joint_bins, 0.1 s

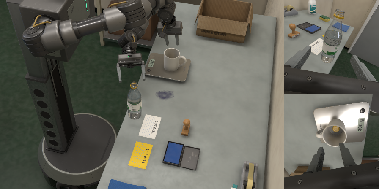R joints 106 -19 -109 69 -64 14 -95, 530 149 184, 15 13 -98, -98 -10 -16, 38. L joints 66 22 -114 125 20 -38 -123, 397 -98 139, 36 -88 -32, -93 -38 0, 98. Torso joints 843. Camera 780 -1294 1428, -18 64 -74, 96 27 0

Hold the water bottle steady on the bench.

133 128 131 127 125 133 127 89 128 128 128 128 128 128 128 228 128
